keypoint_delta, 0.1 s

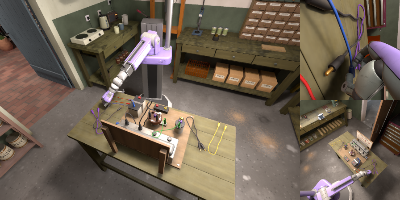R -417 900 827, -59 80 11, -19 0 -98, 0, tips 17 36 104, 19 59 104, 6 33 79, -8 29 71, -16 30 62. Base. Camera 1762, -2 72 69, 100 2 0

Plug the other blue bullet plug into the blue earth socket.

R500490501t500505497i501493496m500499496r500499496l501500499 B500500500
